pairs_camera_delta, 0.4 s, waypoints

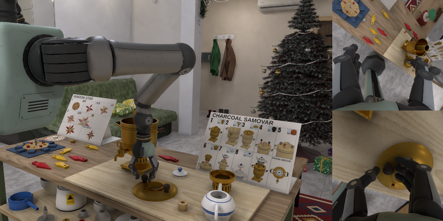R -90 265 1169, 0 98 17, 100 1 -5, 36, tips 0 -28 145, 23 26 146, 0 26 147, -23 25 147. L -561 -235 1238, 28 83 48, 96 -28 -6, 126, tips 0 76 145, 23 -74 147, 0 -74 147, -23 -74 147. Base. Camera 536, 1 -98 -19

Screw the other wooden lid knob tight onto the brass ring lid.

R: position x=+1 y=+1 z=-2 rotation rx=+0.0 ry=+0.4 rz=-0.1 grip=-8 thumb thumb_x=+0 thumb_y=+6 thumb_z=+0 index index_x=+0 index_y=-5 index_z=+0 middle middle_x=+0 middle_y=-5 middle_z=+0 ring ring_x=+0 ring_y=-6 ring_z=+0 | L: position x=+0 y=+0 z=+0 rotation rx=+0.1 ry=+0.0 rz=+0.0 | base forward=+0 left=+0 turn_left=+0.0
